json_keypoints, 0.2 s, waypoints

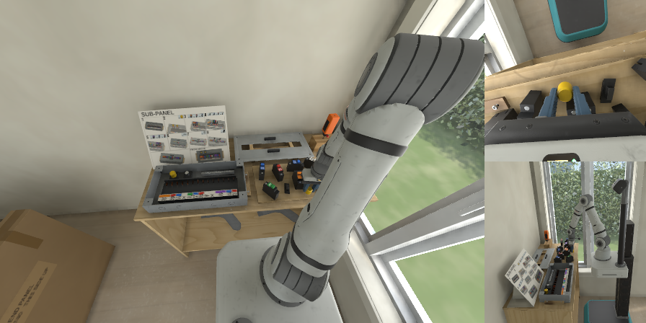R 361 -193 57, 0 0 -100, 15 99 0, 27. Base. Head -5 49. Camera 2 143 694, 65 -6 -76, -9 -100 0
{"arm": {"points": [361.2, -193.4, 176.7, 357.5, -216.0, 56.6, 364.4, -169.6, 56.9]}, "base": [0.0, 0.0, 0.000], "head": [-0.086, 0.856]}

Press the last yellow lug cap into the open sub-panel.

{"arm": {"points": [365.9, -176.8, 219.6, 362.9, -193.5, 99.5, 368.0, -158.8, 99.7]}, "base": [0.1, 0.0, 0.000]}
